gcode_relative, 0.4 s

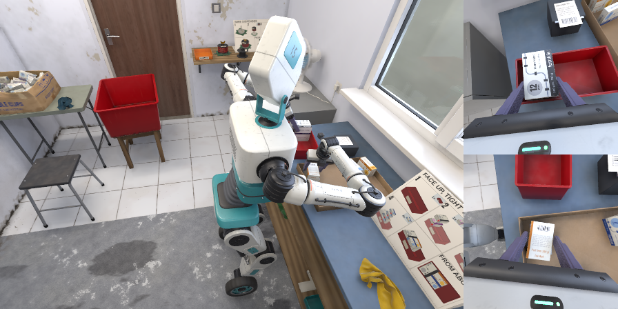R 379 76 60, 8 33 -94, 97 -26 -1, 69. L 403 414 95, 54 -7 -84, -13 -99 0, 78. Base. Camera -185 -707 955, 12 72 -68, 99 -15 1

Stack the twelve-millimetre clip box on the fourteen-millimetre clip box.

T1 G91 G1 X0.8 Y3.6 Z-10.5
T2 G91 G1 X0.5 Y0.3 Z-6.6 A0.0 B0.0 C0.0 S69.3
